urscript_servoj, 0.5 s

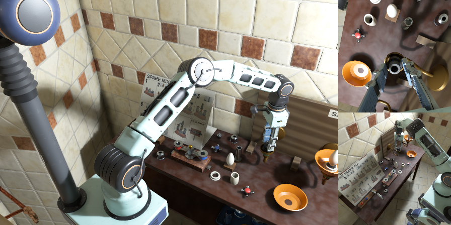R joints 2 60 -35 65 -148 -65 -170, 626 -213 171, -1 -1 -100, 73 69 -1, 40. Torso joints 411. Camera -255 -458 991, 59 53 -61, 64 -77 -6
servoj([0.0330, 1.0396, -0.6077, 1.1322, -2.5764, -1.1341, -2.9628])
rq_move(181)
set_torso([0.411])

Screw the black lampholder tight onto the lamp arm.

servoj([0.0325, 1.0398, -0.6077, 1.1325, -2.5760, -1.1339, -2.9636])
rq_move(228)
